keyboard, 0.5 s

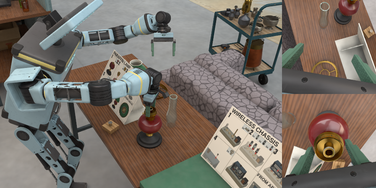R 65 1045 1286, -1 100 -1, -37 -1 -93, 70. L 143 902 1625, 2 85 -53, -100 1 -3, 110. Base. Camera 1257, 1 59 81, 100 -1 0

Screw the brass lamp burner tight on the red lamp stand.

R> q2 x26
